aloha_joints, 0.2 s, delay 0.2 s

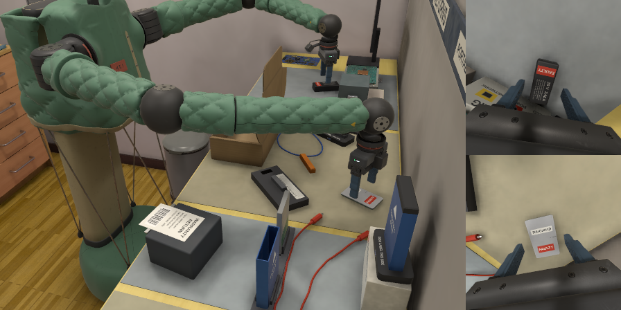R joints 93 23 -99 52 97 -85 49, 1051 -210 42, 0 0 -100, 36 93 0, 80. L joints 102 64 -105 98 -86 85 -119, 789 474 58, 0 0 -100, -47 88 0, 73. Torso joints 629. Base. Camera 1112 -1143 711, -36 76 -54, 91 41 -4
[1.778, 1.111, -1.833, 1.703, -1.502, 1.475, -2.078, 0.66, 1.626, 0.396, -1.723, 0.899, 1.689, -1.490, 0.859, 0.73, 0.629, 0.000, 0.000, 0.000]

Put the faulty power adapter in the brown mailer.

[1.746, 1.109, -1.837, 1.702, -1.519, 1.445, -2.072, 0.66, 1.606, 0.396, -1.721, 0.899, 1.677, -1.474, 0.859, 0.73, 0.629, 0.000, 0.000, 0.000]
